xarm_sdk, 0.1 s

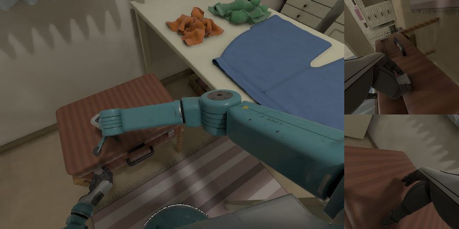R 546 174 591, 5 3 -100, 77 63 6, 96, tips 15 -8 124, 21 106 124, 3 103 126. L 423 248 484, 86 26 -43, -29 96 0, 11, tips 17 -30 124, 18 -68 125, 6 -45 62. Base. Head -14 58. Camera 242 -17 1124, 51 -13 -85, -24 -97 0
right.set_servo_cartesian([545.9, 174.5, 590.7, 176.8, 0.5, 129.3])
right.set_gripper_position(850)
right.move_thumb(15.4, -7.8, 124.4)
right.move_index(21.2, 105.6, 124.2)
right.move_middle(3.3, 103.4, 125.7)
left.set_servo_cartesian([423.0, 248.4, 484.4, 180.0, 64.5, -163.3])
left.set_gripper_position(101)
left.move_thumb(17.4, -30.3, 123.8)
left.move_index(17.9, -67.9, 124.9)
left.move_middle(6.4, -45.4, 62.5)
base.move(0.0, 0.0, 0.0)
head.move(-14.1, 58.1)

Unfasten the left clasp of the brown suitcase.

right.set_servo_cartesian([525.1, 183.7, 592.7, 172.9, 0.6, 125.7])
right.move_thumb(15.0, -11.6, 122.9)
right.move_middle(3.8, 105.7, 124.9)
left.set_servo_cartesian([424.0, 248.2, 484.5, 180.0, 64.4, -164.0])
left.set_gripper_position(0)
left.move_thumb(19.6, -67.2, 105.8)
left.move_index(21.0, -33.8, 109.4)
left.move_middle(6.4, -45.4, 62.4)
base.move(0.0, -0.1, 0.0)
